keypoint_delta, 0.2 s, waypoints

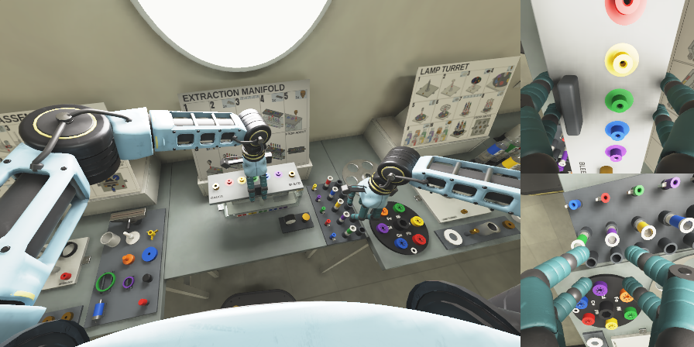R 307 574 265, 0 100 0, 1 0 100, 33, tips 19 -25 132, 19 25 131, -19 24 131, -19 -25 131. L -18 535 340, 0 100 -1, -20 1 98, 97, tips 19 56 132, 19 -57 132, -19 -57 132, -19 57 133. Base. Head -5 55. Camera 719, 0 82 57, 100 0 0

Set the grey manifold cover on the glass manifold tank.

R500500500499500504499500495t500500500i500500500m500500500r500501500 L515509520505499489499502518t500454497i500569486m500569486r500431486 B500500500 E499500
